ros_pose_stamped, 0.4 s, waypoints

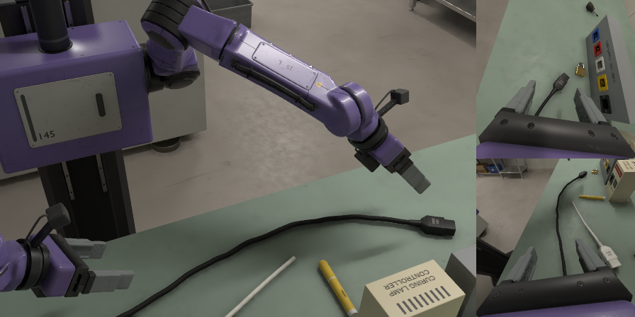R 548 -3 123, -22 78 -58, 94 33 8, 76. L 536 563 125, 19 65 -74, 98 -7 19, 76. Camera 1137 -20 777, -73 29 -62, 37 93 0
right_pose: {position: {x: 0.5484, y: -0.0035, z: 0.1233}, orientation: {x: -0.501, y: -0.734, z: -0.293, w: 0.351}}
right_gripper: {position: 0.0759}
left_pose: {position: {x: 0.5357, y: 0.5630, z: 0.1253}, orientation: {x: -0.658, y: -0.660, z: -0.318, w: 0.174}}
left_gripper: {position: 0.0759}

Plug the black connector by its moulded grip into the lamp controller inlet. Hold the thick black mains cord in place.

right_pose: {position: {x: 0.5537, y: 0.0184, z: 0.0700}, orientation: {x: -0.535, y: -0.754, z: -0.222, w: 0.310}}
left_pose: {position: {x: 0.5617, y: 0.5872, z: 0.0714}, orientation: {x: -0.782, y: -0.447, z: -0.382, w: 0.207}}
